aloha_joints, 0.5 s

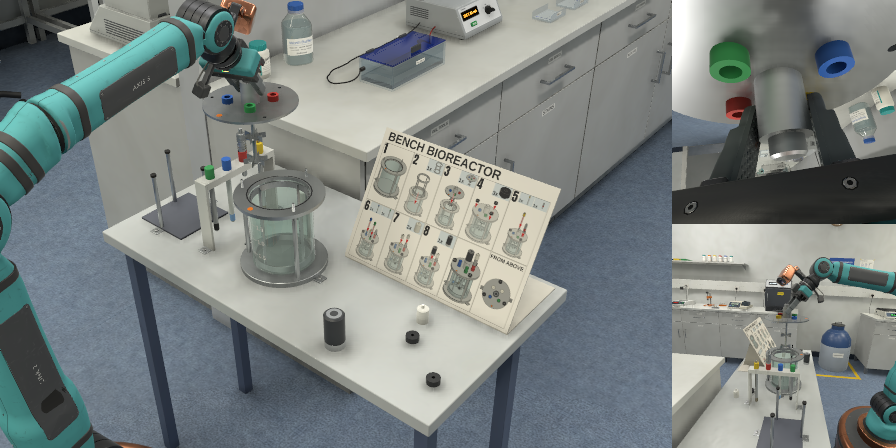R joints -26 -12 95 8 59 -13, 591 284 405, 50 37 -78, -59 80 0, 38. Camera -20 -1125 1072, 41 73 -55, 86 -51 -3
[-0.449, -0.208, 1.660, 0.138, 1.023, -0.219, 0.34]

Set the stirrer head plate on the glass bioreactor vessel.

[-0.317, -0.230, 1.838, 0.251, 0.889, -0.408, 0.00]
